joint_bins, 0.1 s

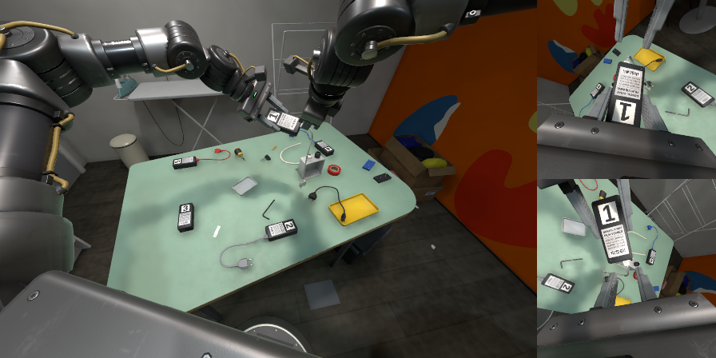R joints 133 2 -111 97 -59 3 -72, 592 22 378, 59 17 -79, 80 -23 55, 32. L joints 115 37 -106 94 -35 25 -133, 627 110 348, 25 -71 -66, -80 23 -56, 50. Torso joints 765. Base. Head 14 46. Camera 129 20 612, 67 17 -72, 24 -97 0

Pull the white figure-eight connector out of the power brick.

125 127 126 125 130 126 126 75 128 128 128 128 128 128 128 93 128 128 128 128 128 128
